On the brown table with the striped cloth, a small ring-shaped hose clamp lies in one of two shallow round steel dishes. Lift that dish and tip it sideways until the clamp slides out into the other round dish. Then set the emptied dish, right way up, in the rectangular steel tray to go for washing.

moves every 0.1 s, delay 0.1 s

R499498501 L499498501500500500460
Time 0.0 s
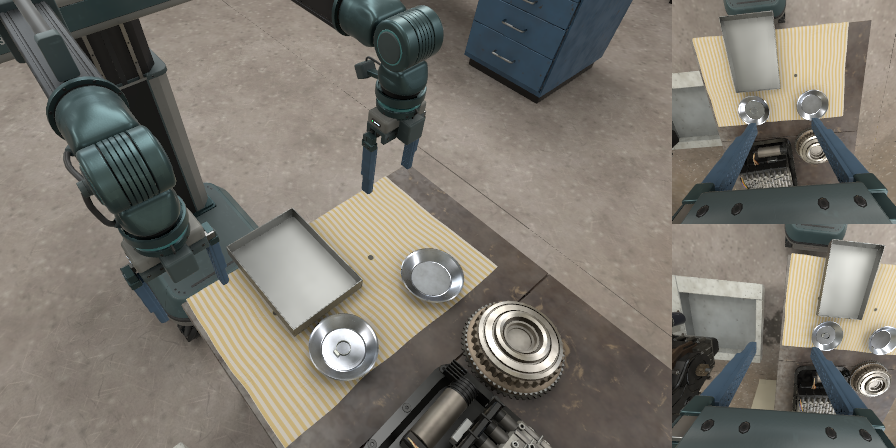C553 R451634321500600500577500563080e435571342 L521634378499600500578500563080e505571399

R493498505500501500500 L497498499501501498460
R484498511500502500500 L493498495502503495460
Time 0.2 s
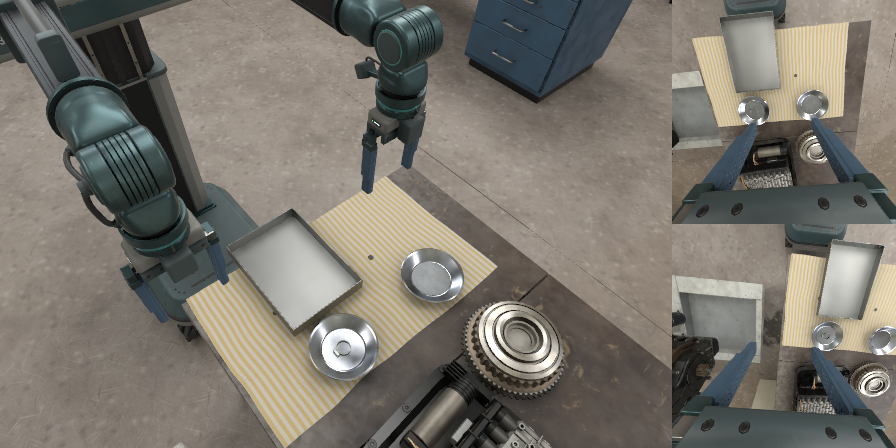C553 R451634321500600500577500563080e435571342 L521634378500600500578500563080e505571399

R471498518500503500500 L487496491504505491500
R460498525500505500500 L482495487506506487500
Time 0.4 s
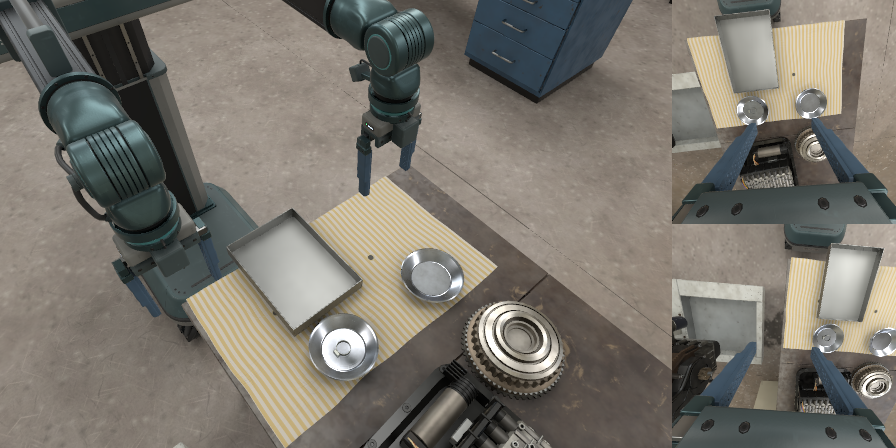C553 R444634325500600500579500561080e429571346 L518634376507600503580493560069e498571395

R454498529500506500500 L480492483507507485460
R452498531500506500500 L480490481507508484468
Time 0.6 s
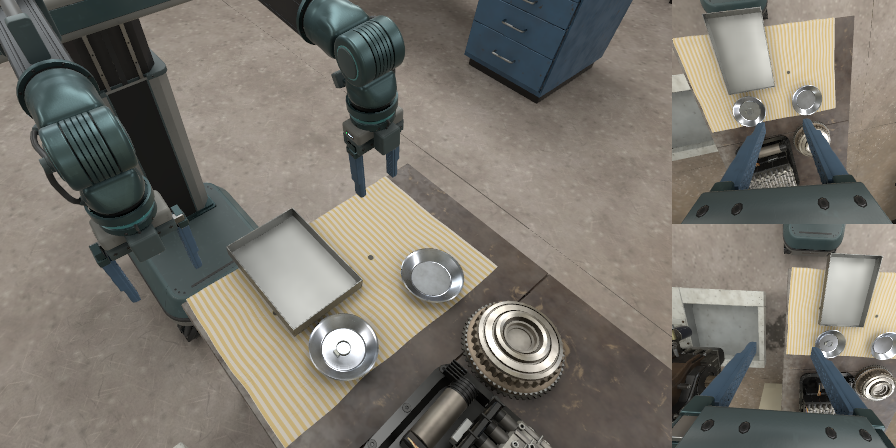C553 R435634331500600500582500558080e420571352 L514633372518598508581481555040e488571389

R454498530500505500500 L481488480507508484500
R453498531500505500500 L480486479507508484500
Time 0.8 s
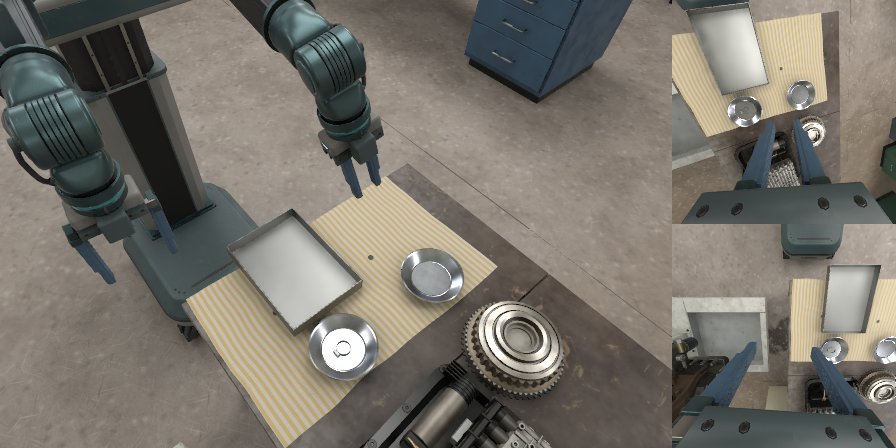C553 R425634338500600500584500554080e410571359 L510631368530595511582468549022e479571384

R453498530500506500500 L479484478507508485500
R453498530500506500500 L478482477507508485500
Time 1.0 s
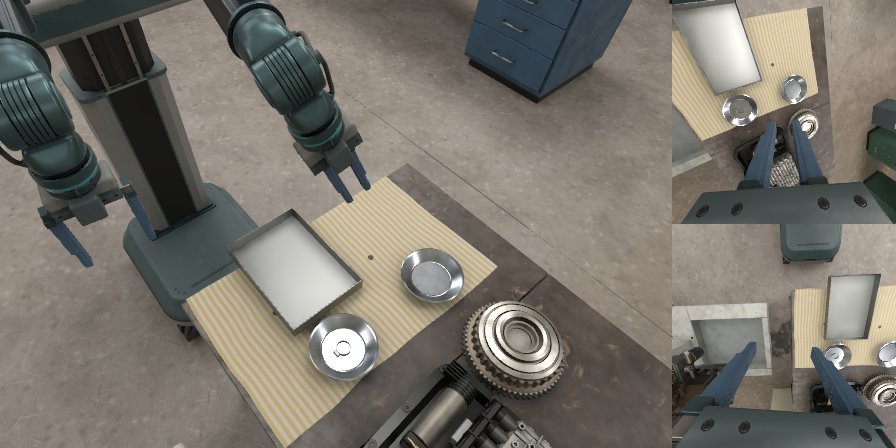C553 R415634344500600500586500551080e401571366 L505628363541590514580457542022e469571378

R454498530500506500500 L478480475507508484500
R453498531500506501500 L477478473507508484500
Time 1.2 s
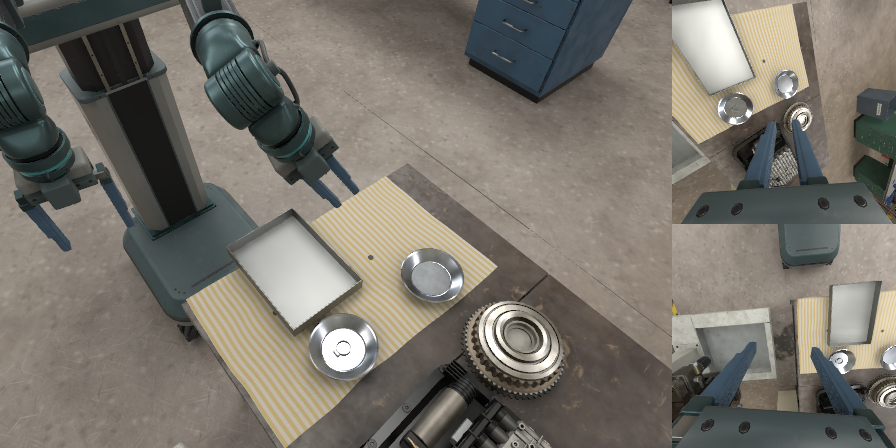C553 R405634350501600500588500547080e392571373 L500624357552584516577446534022e459571372

R454498531500506501500 L476476472506508485500
R454498530500506500500 L475475471506508485500
